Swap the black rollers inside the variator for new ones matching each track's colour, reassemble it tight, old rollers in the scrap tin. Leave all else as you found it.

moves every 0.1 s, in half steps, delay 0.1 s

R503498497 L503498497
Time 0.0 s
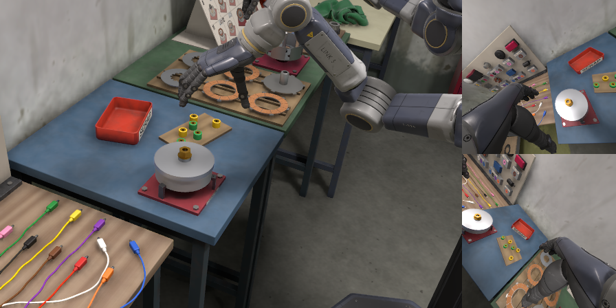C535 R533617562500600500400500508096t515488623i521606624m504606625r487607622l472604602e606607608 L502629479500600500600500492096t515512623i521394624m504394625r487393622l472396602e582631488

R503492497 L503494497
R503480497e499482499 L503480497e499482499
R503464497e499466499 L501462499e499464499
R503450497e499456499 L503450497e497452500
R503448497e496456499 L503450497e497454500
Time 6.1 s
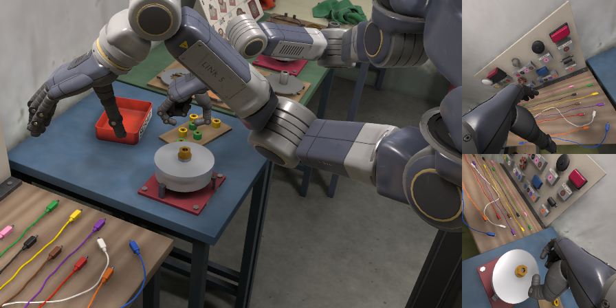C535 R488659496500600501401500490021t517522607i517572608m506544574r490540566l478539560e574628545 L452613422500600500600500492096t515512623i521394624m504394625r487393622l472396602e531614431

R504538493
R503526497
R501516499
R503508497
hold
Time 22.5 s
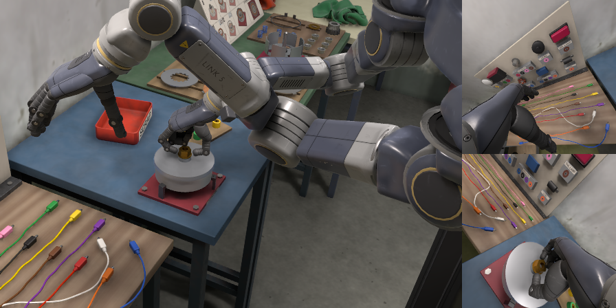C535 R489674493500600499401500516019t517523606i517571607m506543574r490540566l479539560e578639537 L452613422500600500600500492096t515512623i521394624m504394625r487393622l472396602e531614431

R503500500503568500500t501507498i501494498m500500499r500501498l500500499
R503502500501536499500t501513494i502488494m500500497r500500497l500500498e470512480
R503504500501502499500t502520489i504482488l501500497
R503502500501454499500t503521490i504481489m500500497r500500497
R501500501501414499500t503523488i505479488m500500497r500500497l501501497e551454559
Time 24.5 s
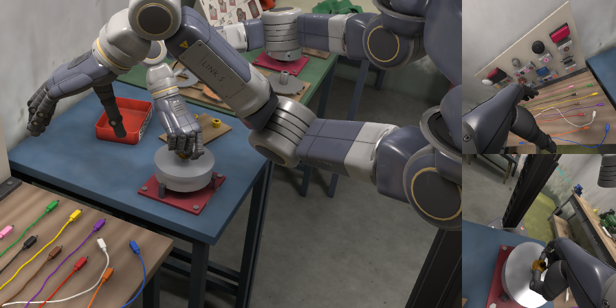C535 R488674493500600501573501432009t519531606i518565607m506545563r490543556l478541551e538614535 L452613422500600500600500492096t515512623i521394624m504394625r487393622l472396602e531614431

R503502494499448501500t500498500i500501500
R503502494499476501500t499497500i499503500
Rt499496501i499504500
Rt498495502i499505501m500499503r500499502l500499502
Rt498495501i499504501m500499507l501498505
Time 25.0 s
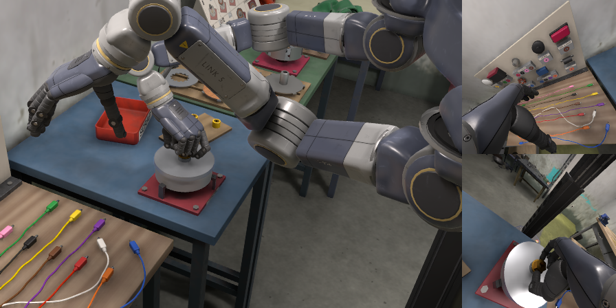C535 R488675493500600500591500458014t519527606i517568607m506545563r490541557l478541551e530611529 L452613422500600500600500492096t515512623i521394624m504394625r487393622l472396602e531614431

Rt498495500i500502500m500498507r500499506l500499504
R500500497500528500500t498496500m500500506
R501500499500570500500t500499500m500500505l500500502e536518532
R501498501500600500500t500501500r500500502
R501496501500614500500r500500502l500500502e585528556
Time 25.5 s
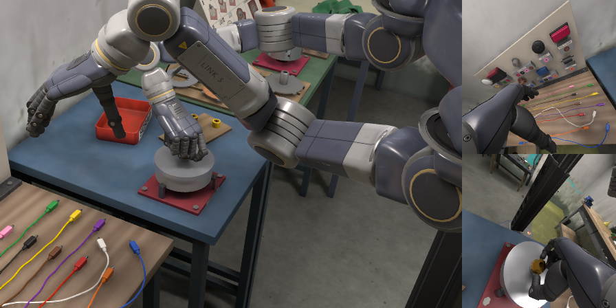C535 R488675493500600501571501430020t516522607i517571607m506543573r490540563l478540556e535613533 L451613422500600500600500492096t515512623i521394624m504394625r487393622l472396602e531614431

R503496500500618500500r500500502
R503498500500618500500r500500502l500500502e607532544
R501498499499616501500
R501498499499610501500l501500501e595520524
R501496499500604500500
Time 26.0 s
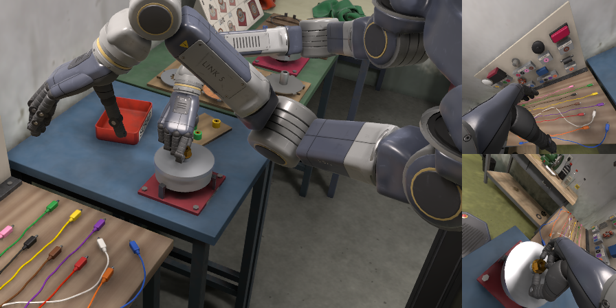C535 R488675494500600501470501405019t517523607i517571607m506543574r490540566l478540559e562621546 L452613422500600500600500492096t515512623i521394624m504394625r487393622l472396602e531614431

R504496498500596500500l501499501e564526500
R504498498500590500500e551544484
R503500497500588500500
R503500497500586500500
R501498499500590500500
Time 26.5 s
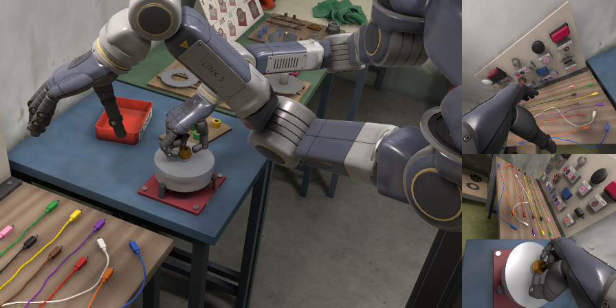C535 R489675493500600500407500462019t517523607i517571607m506543574r490540566l479539560e578629545 L452613422500600500600500492096t515512623i521394624m504394625r487393622l472396602e531614431

R500498500501602501500
R503498500503610500500t501504500i500496500
R504500498501596499500t501512500i501488501
R504502498501572499500t501506498i501495498m500500499r500500499l500500499e448530453
R503502500503540497500t500499500i500500499m500501500r500501500l500501500
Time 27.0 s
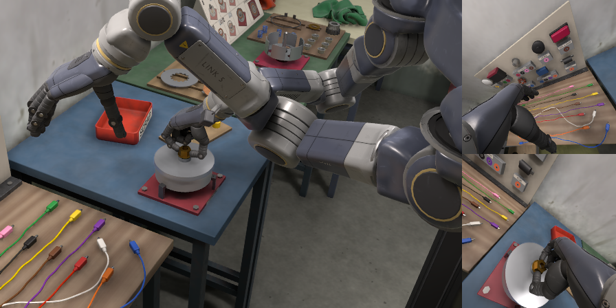C535 R488674493499600499412500548010t517529607i517565609m506543574r490540566l479539560e572646530 L452613422500600500600500492096t515512623i521394624m504394625r487393622l472396602e531614431

R503504500501506499500t500501498i501493497r500500499
R503502500501458499500t501511495i503484493m500500498r500500497l500500498
R503500500501416499500t503521489i505478487m500500497r500500497l500500497e552460558
R503498497500396500500t502522489i504478487m500500497r500500497
R503500497500390500500t502523488i505476486m500500497r500500497l501501498
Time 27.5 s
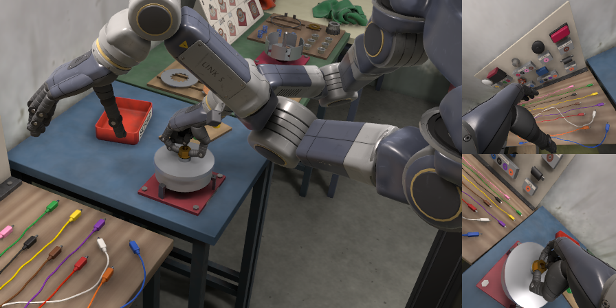C535 R488675494501600500402501520010t518529606i518563607m506544571r490540563l479540557e574644533 L452613422500600500600500492096t515512623i521394624m504394625r487393622l472396602e531614431

R503500497500396500500m500500497l501501498
R503500497499406501500t502523487m500500497r500500497l501501498
R501502499499412501500m500500497l500500498
R501502499499412501500t502522487i505477485m500500497r500501497l500500498
R501500499501412501500
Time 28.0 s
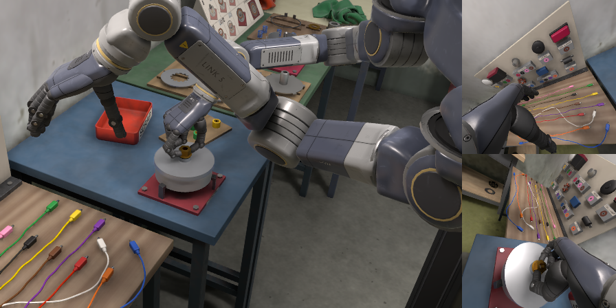C535 R488674493501600500424501435009t518529607i518563608m506544567r490540559l479540554e576625547 L452613422500600500600500492096t515512623i521394624m504394625r487393622l472396602e531614431

R501502499501406501500t502521488i505478486m500500497l500501498
R500502497500392500500t501520489m500501498r499501498
R500502497499382499500i504479487m500501498e393474473
R500502497497380500500r500501499l500501499
R501502496499380501500e387466451
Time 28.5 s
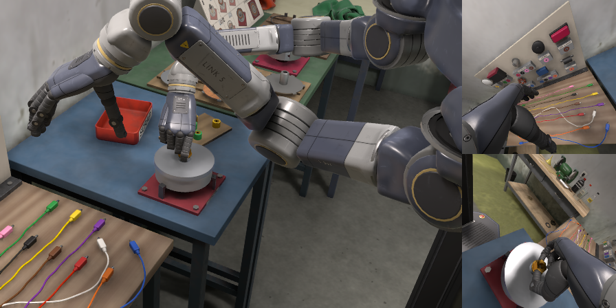C535 R488674493500600501511501401010t518529607i518563608m506545563r490542556l478542552e556620544 L452613422500600500600500492096t515512623i521394624m504394625r487393622l472396602e531614431

R501502496500380500500
R501502496500390500500t500511495i501488494e412466442
R501502496500412500500t500501500i500498500
R501502496500440500500t500499500i500501500
R501502496500472500500t499497500i500503500
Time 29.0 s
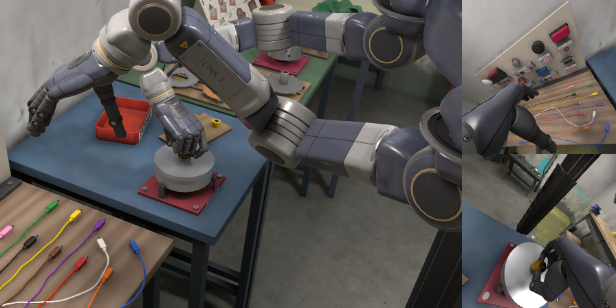C535 R488674493500600500587500451010t518529607i518563608m506545563r490542556l478542551e533611531 L452613422500600500600500492096t515512623i521394624m504394625r487393622l472396602e531614431

R501502496500492500500t499496500i500504500
Rt498493500i499507500m500499502r500499502l500499501
Rt499494500i499507500m500499506r500499504l501497503
Rt499495500m500498507l500499503
R501498499500520500500t499500500i499501500m500499507r500499506l501499505
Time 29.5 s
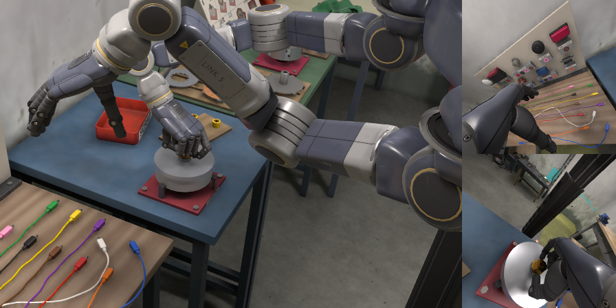C535 R488675493500600500591500458020t517522607i518571607m507544567r490541559l478540553e530611529 L452613422500600500600500492096t515512623i521394624m504394625r487393622l472396602e531614431

R501498499500560500500t500502500i499499500m500500505l500499504e532512527
R500498500500592500500m500501504r500500504l500500503
R501496501500608500500r500500502l500500502e582532553
R503496500499614501500r500500502l500500502e595532554
R501496499499616501500
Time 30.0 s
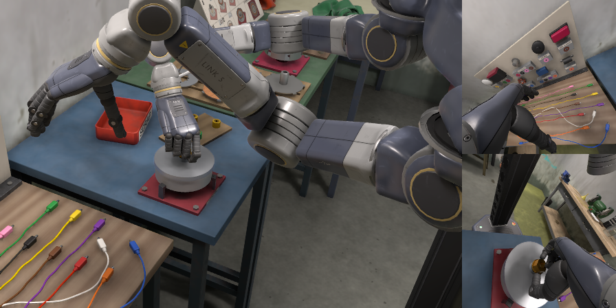C535 R488675493500600501540501408019t517523606i517571607m506544574r491540565l478540558e543616538 L452613422500600500600500492096t515512623i521394624m504394625r487393622l472396602e531614431

R501498499500616500500e604528535
R501498499500612500500
R503498500500606500500
R504498498500598500500
R503498497499592501500e555534491
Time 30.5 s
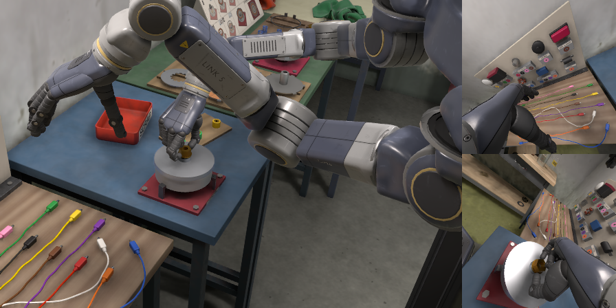C535 R488675494500600501441501419019t517523606i517571607m506544574r491540566l478539559e570622547 L452613422500600500600500492096t515512623i521394624m504394625r487393622l472396602e531614431

R503498497500588500500
R504498498500586500500
R503500500500588500500
R501500499501598499500
R501498499501606499500t500504500i500496500
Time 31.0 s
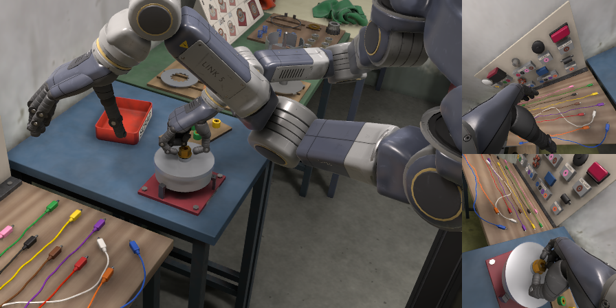C535 R489675494500600499400500490019t517523606i517571607m506544574r491540566l478539559e579634542 L452613422500600500600500492096t515512623i521394624m504394625r487393622l472396602e531614431

R503498500503594500500t501511500i502489501
R503500500503572500500t501506498i501495498m500500499r500500499
R503502500501540499500t500499500i500500499m499500500r499500500
R503504500501506499500t500502498i501493497m500500499
R503502500501458499500t501512495i503484494m500500497r500500498l501500498
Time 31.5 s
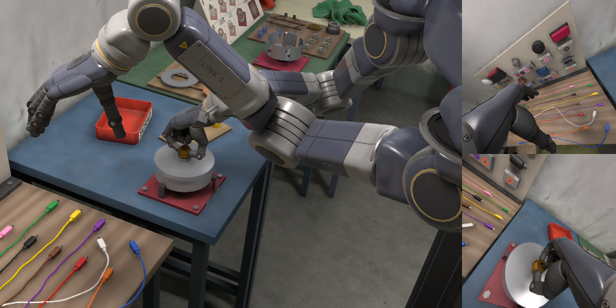C535 R488674493500600499414500551011t517528606i518566607m506544574r490540565l478539559e570647528 L451613422500600500600500492096t515512623i521394624m504394625r487393622l472396602e531614431

R501500499501418499500t502521490i504478488r500500497e544454558
R503500497500400500500t502521489i504478487m500500497l501501497
R503500497500398500500t503524487i504476485m500500497r500500497
R503500497500402500500m500500497r500500497l501500498
R501502499500410500500m500500497l500500498
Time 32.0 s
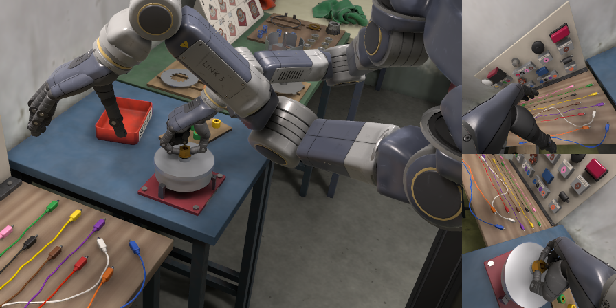C535 R488674494501600500403501476009t518529607i518563608m506544569r490540562l479540556e578635541 L452613422500600500600500492096t515512623i521394624m504394625r487393622l472396602e531614431

R501502499499414501500i505476485m500500497r500500497l500500498
R501502499499412501500t502522487i505477485m500500497l500500498
R501502499499410501500
R500502497500404500500t502521488i505478486m500501497r500501498l500501498
R500502497501394501500
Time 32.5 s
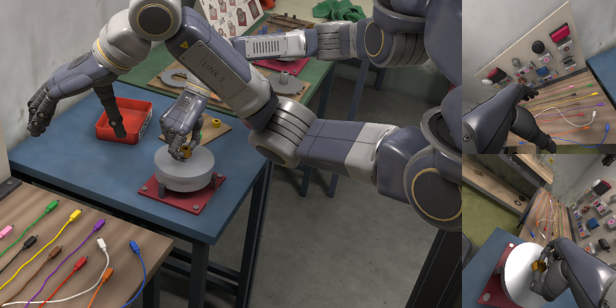C535 R488674493501600500452500412009t518530607i518563608m506544565r490540559l479540553e571623547 L452613422500600500600500492096t515512623i521394624m504394625r487393622l472396602e531614431

R500502497499386501500l500501498e395476472
R500502497500382500500t501520489i505478487r500501499
R501502496500382500500e390466451
R501502496500384500500
R501502496499394499500t500512495i502487494e412470442
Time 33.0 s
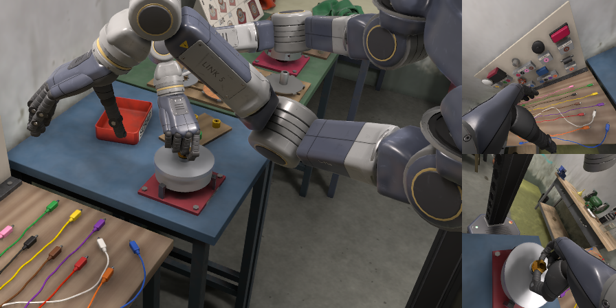C535 R488674493500600501554501416010t518529607i518563608m506545563r490542557l478541551e544616539 L452613422500600500600500492096t515512623i521394624m504394625r487393622l472396602e531614431

R501502496499412499500t500501500i500498500
R501502496500440500500t500499500i500501500
R501502496500472500500t500497500i500503500
Rt499496500i499504500
Rt499493500i499507500m500499502r500499502l500499501
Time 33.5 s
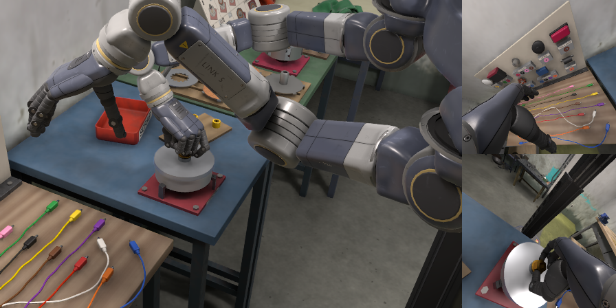C535 R488674493500600500591500458012t519528607i518565607m506545563r490542557l478541551e531611529 L452613422500600500600500492096t515512623i521394624m504394625r487393622l472396602e531614431

Rt498494500i499507500m500499506r500500504l500499504
Rm500498507r500499503l500499503
R501498496500520500500t499500500i500501500m500499507r500499506l501499505
R500498497500560500500t500502500i500499500m500500505l500500503e535514527
R501498501500594500500m500501504r500500504l500500503e562520548
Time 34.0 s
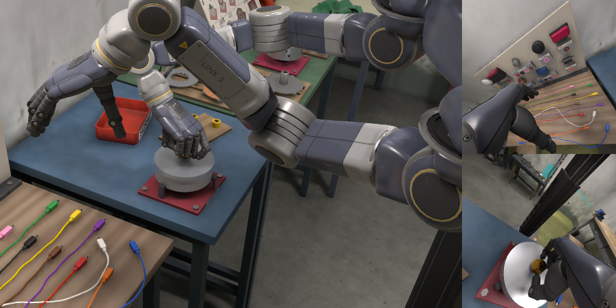C535 R488675493500600501585500447020t517522607i517572607m506543571r490540562l478540556e531612530 L452613422500600500600500492096t515512623i521394624m504394625r487393622l472396602e531614431

R501496501499610501500l500500502
R503498500499616501500r500500502e598534554
R501498499500618500500l501499502
R501496499500616500500e604528535
R501496499500610500500
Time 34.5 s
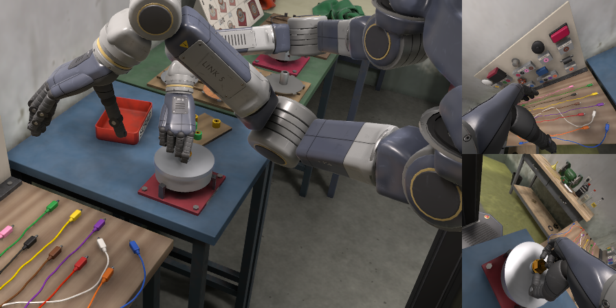C535 R488675493500600501496501400019t517524607i517571607m506544574r490540566l479539559e554619544 L452613422500600500600500492096t515512623i521394624m504394625r487393622l472396602e531614431

R503498500500604500500
R504498498499596501500e569524502
R503498497499590501500e553534490
R503498497500588500500
R503500497501588499500e519548474
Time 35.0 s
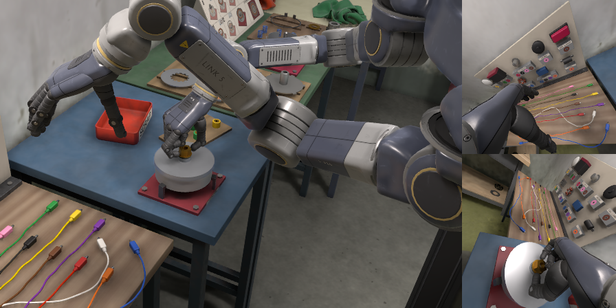C535 R488674494500600500418500443019t517523607i517571607m506544574r490540566l479539560e576626546 L452613422500600500600500492096t515512623i521394624m504394625r487393622l472396602e531614431

R503498500501592499500
R503498500500602500500
R501498499501610501500t500503500i500497500
R503500500503598500500t501511500i502489501
R503500500503574497500t501505499i501496499r500500499l500500499e445532453
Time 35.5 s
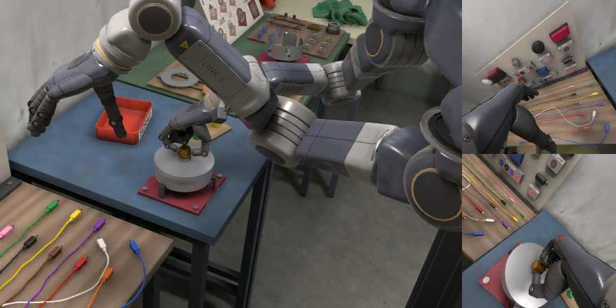C535 R489674493499600499405499532016t517525607i517569608m506544574r490540566l479539560e576643534 L452613422500600500600500492096t515512623i521394624m504394625r487393622l472396602e531614431

R503502500503542497500t500499500i500498500r499500500l500501500
R503504500501510499500t500501498i501494497r500500499
R503502500500464500500t501511495i503485493m500500497r500501498l500500498
R501500499501420499500t502521489i504478487r500500497l500500497e548460557
R503500497501398499500t502522489i504478487m500500497r500500497
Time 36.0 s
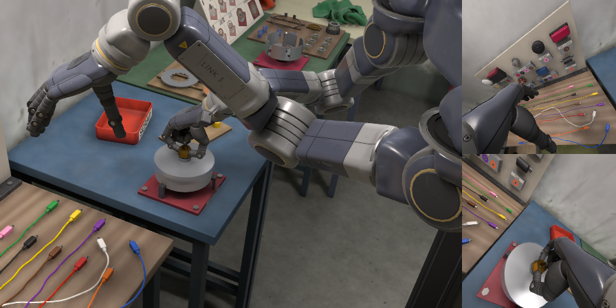C535 R488674494500600500407500538010t517529606i519563607m506544572r490540565l479540558e572647529 L452613422500600500600500492096t515512623i521394624m504394625r487393622l472396602e531614431

R503500497500392500500t503524488i504477486m500500497r500500497l501501498
R503500497500398500500m500500497r500500497l501501498
R501502499500408500500i505476485m500500497r500500497l501501498
R501502499499412501500t502523487m500500497r500500497l500500498
R501502499499412501500
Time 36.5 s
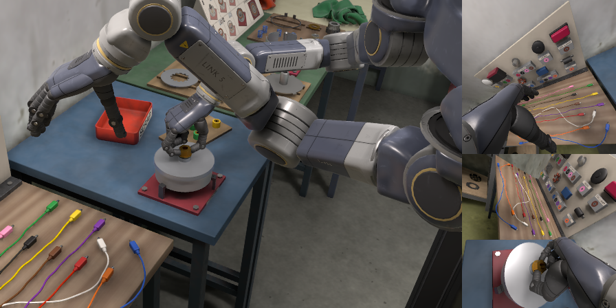C535 R488674493501600501415501448009t518529607i518563608m506544568r490540560l479541555e577628545 L452613422500600500600500492096t515512623i521394624m504394625r487393622l472396602e531614431

R501502499499412501500t502522488i505477486m500500497r500501497l500500498
R500502497500408500500
R500502497500396500500t501521488i504478486m500501497l500501498
R500502497500384500500t501520488r499501499e395474475
R500502497499380501500t501520489i504479487
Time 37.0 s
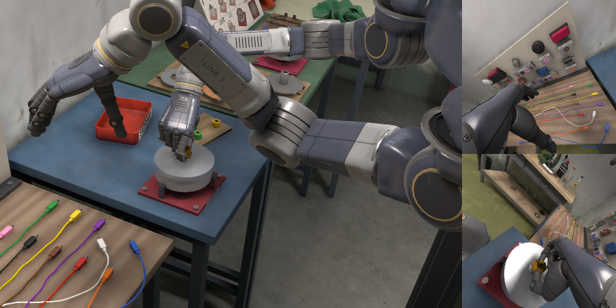C535 R488674493500600501487501401009t518529607i518563608m506544563r490541557l478541552e563622546 L452613422500600500600500492096t515512623i521394624m504394625r487393622l472396602e531614431

R501502496500382500500r499502499e388466452
R501502496500382500500
R501502496500390500500t500512494i501486493r500501500e408466440
R501502496500410500500t500502499i500497499r500499500
R501502496500436500500t500499500i500501500
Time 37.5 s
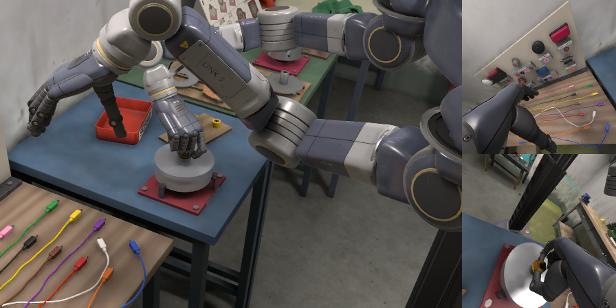C535 R488674493500600500580500440010t518529607i518563608m506545563r490543556l478542551e536613534 L452613422500600500600500492096t515512623i521394624m504394625r487393622l472396602e531614431

R501502496500468500500t500497500i501502500r500499500
Rt499495501i500504500
R503500497501498499500t499493501i500507500m500500502r500500502l500499501
Rt498493501i498507500m500499506l500500503
Rt498497499r500499505l500499503
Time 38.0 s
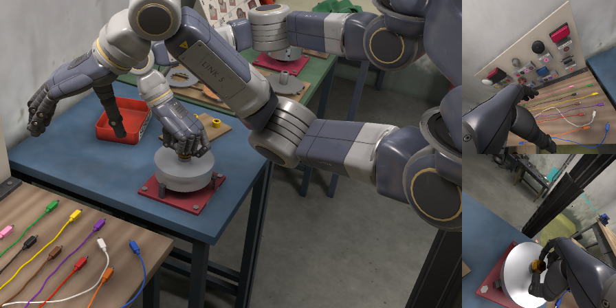C535 R488674493500600500591500458018t518523607i519569608m506545564r490541557l478541552e531611529 L452613422500600500600500492096t515512623i521394624m504394625r487393622l472396602e531614431

R501500499500516500500t499501499i498501500m500500506l501497504
R501498499500556500500m500500506l501498504e530512526
R501498499500592500500i500499500r500500502l501499503
R503498500500608500500r500500502e579530553
R501498501499614501500m500500501r500500502l500500502
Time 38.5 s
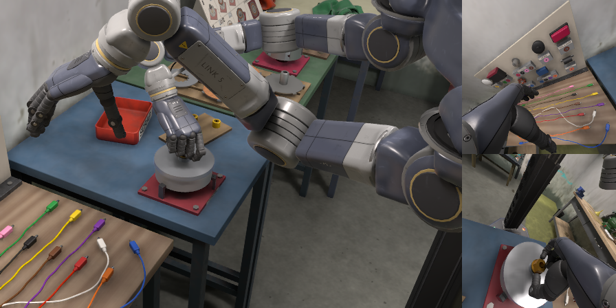C535 R488674493500600501560500420019t517523607i517571608m506544573r490540562l479539557e537614535 L452613422500600500600500492096t515512623i521394624m504394625r487393622l472396602e531614431

R500496500499614501500r500500502e602532547
R501496499500614500500r500500502
R504498498500612500500r500500502e598522527
R504498498500608500500
R503498497500600500500
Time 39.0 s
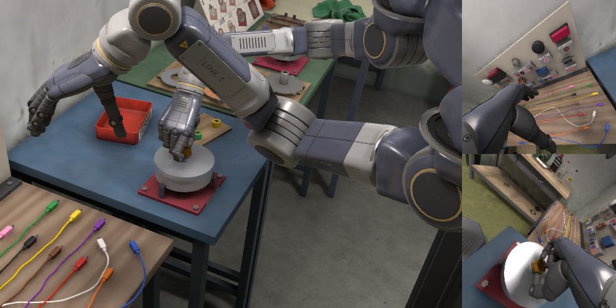C535 R488674494500600501459501409019t517523607i517571608m506544574r490540565l478539559e565622546 L452613422500600500600500492096t515512623i521394624m504394625r487393622l472396602e531614431

R503498497499592501500e556536490
R503498497500588500500
R501498499500588500500e522552471
R503498500500590500500
R503498500500598500500
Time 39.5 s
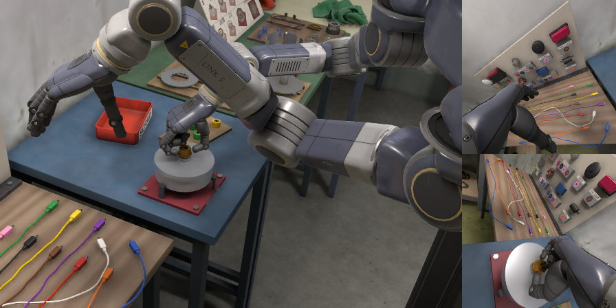C535 R489674493500600500404500471019t517523607i517571608m506544574r490540566l478539559e579631544 L452613422500600500600500492096t515512623i521394624m504394625r487393622l472396602e531614431

R500498500503604500500t500503500i500497500
R501500499503594500500t501511500i501489500
R504502498501574499500t501505498i501495498r500500499e451534453
R504502501501542499500t500499500i500498500r500500501
R503502500503510497500t500500498i501494497r500500499
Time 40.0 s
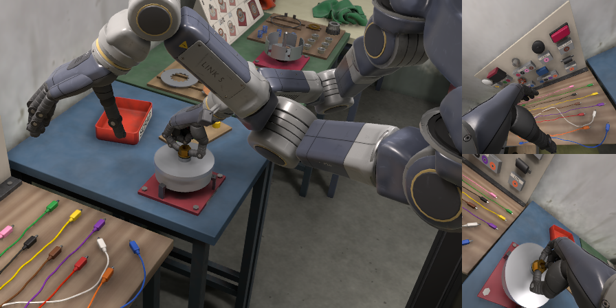C535 R488674493499600499413500549010t517529606i518565607m506544574r490540565l478539559e571647529 L451613422500600500600500492096t515512623i521394624m504394625r487393622l472396602e531614431

R503500500501464499500t501511496i503485494m500500497r500500498l501501498
R501500499500420500500t502521490i504479488r500500497l501501497e547460552
R503498497500400500500t502521490i504479487m500500497r500500497
R503498497500398500500t503524488i504477486m500500497r500500497l501500498
R503498497500400500500i504476485m500500497r500500497l501500498
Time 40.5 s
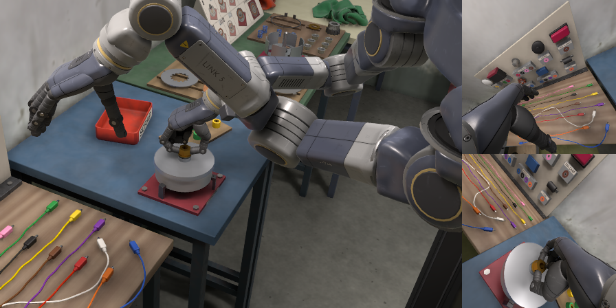C535 R488674494501600500400501496009t517529606i519563607m506544571r490540563l479540556e577640537 L452613422500600500600500492096t515512623i521394624m504394625r487393622l472396602e531614431

R501498499500406500500t503523487m500500497r500500497l500500498
R501498499500410503500m500500497r500500497l500500498
R501498499500410503500
R500496497499408501500t502522487i505477485m500500497r500501497l500501498
R500496497499400501500t502521488m500500497
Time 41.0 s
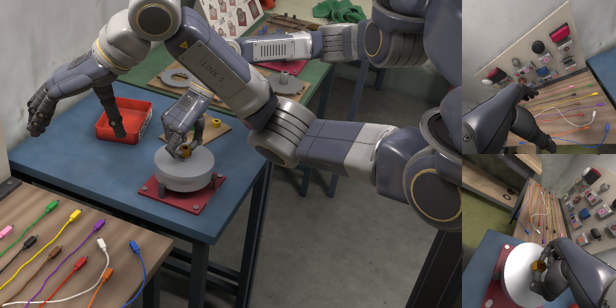C535 R488674494501600501439501421009t518530607i518563608m506544566r490540559l479540553e573624547 L452613422500600500600500492096t515512623i521394624m504394625r487393622l472396602e531614431

R500496497499392501500t502520488i505478486l500501498
R501496496500386500500m500501498r500501499l500501499e392470472
R501494496500384500500t501519489i504479487l500501499
R501494496499384501500r499501499e393460453
R501494496499386501500i504480487r499501499
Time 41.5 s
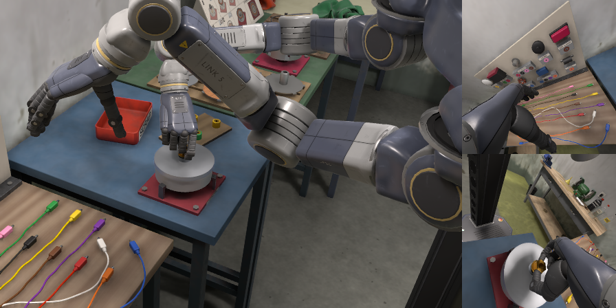C535 R488673493500600500538500407009t518529607i518563609m506545563r490542556l478541551e549618541 L452613422500600500600500492096t515512623i521394624m504394625r487393622l472396602e531614431

R503492497501398501500t501518490
R503492497501418501500t501517490i503481488r500501500e442472456
R501492496500446500500e462476470
R501492496500476500500i503482488
Ri504482489
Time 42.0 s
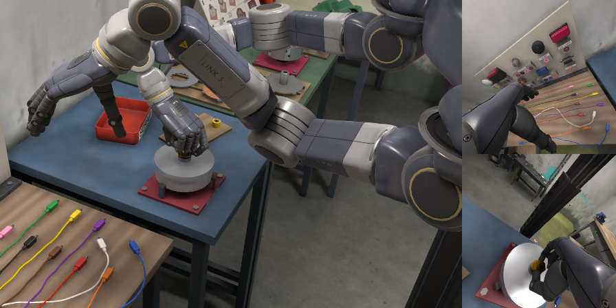C535 R488673493500600499590499457010t519529607i518563609m506545563r490543556l478542551e531610530 L452613422500600500600500492096t515512623i521394624m504394625r487393622l472396602e531614431

Rt500516491
R500492497501500501500
R500496497501502501500t500509496i502490495
R500500497501510501500t499500500i500499500
R500504497501516501500t500498500i500501500
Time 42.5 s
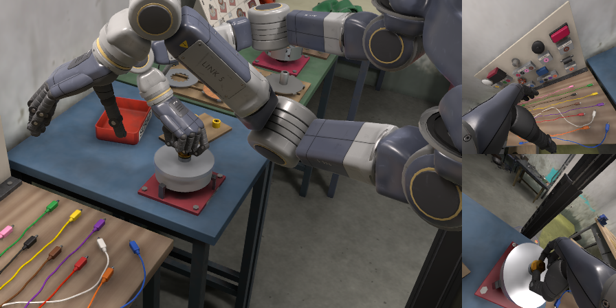C535 R488673493500600499590499457010t519529607i518563609m506545563r490543556l478542551e531610530 L452613422500600500600500492096t515512623i521394624m504394625r487393622l472396602e531614431

R500504497501516501500t500497500i500503500
R501504499501534501500t500496500i500504500
R501504499501568501500t499494500i499508500m500499503r500499502l500499501e543520533
R501502501500596500500i499508500m500499507r500500504l501497503
R502500504500608500500t498495500m500499508r500499503l501498505e585532550
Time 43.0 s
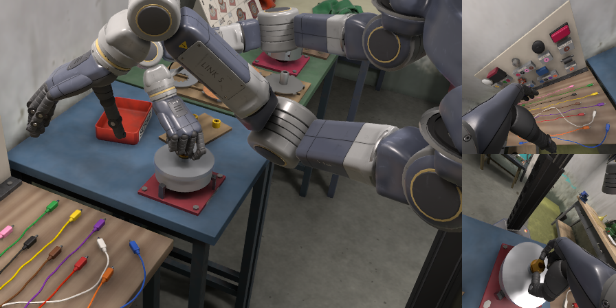C535 R488674492499600500566501425018t518524607i517569608m506544564r490542557l478541552e536613534 L452613422500600500600500492096t515512623i521394624m504394625r487393622l472396602e531614431

R501498501500612500500t499500499i500500499m500499507r500498506l501499503
R503498500500612500500m500500505r500498505l500500502e600530540
R503498500500610500500r500499505l500500502
R503496500500608500500t500501500r500500502e593518522
R501496499500602500500r500500502l501500502
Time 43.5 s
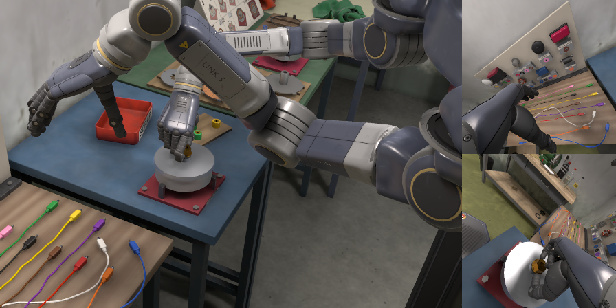C535 R488674494500600501468501405020t517522606i517571608m506543574r490540565l478539557e562622546 L452613422500600500600500492096t515512623i521394624m504394625r487393622l472396602e531614431

R503498497499592501500
R503498497499586501500l500500502
R504498498500584500500l500500502
R503500497500584500500m500500501
R501498499500588500500
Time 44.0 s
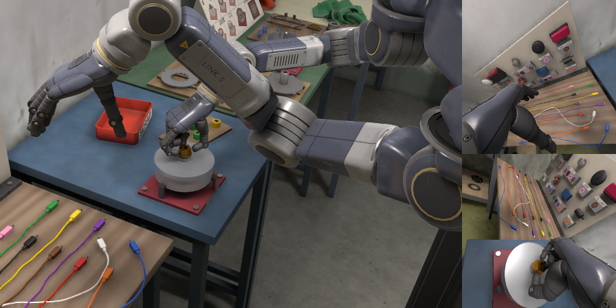C535 R489674494500600500408500461019t517523606i517571607m506544574r490540566l478539559e578626547 L452613422500600500600500492096t515512623i521394624m504394625r487393622l472396602e531614431

R501498499501598499500
R503498500501604499500t500505500i500495500
R503498500503590500500t500512500i501488500e448552445
R503500500503566500500t500507498i501494498m500500498r500500499l500500499
R503504500501536499500t501500500i500500499m499500500r499500500l501500500
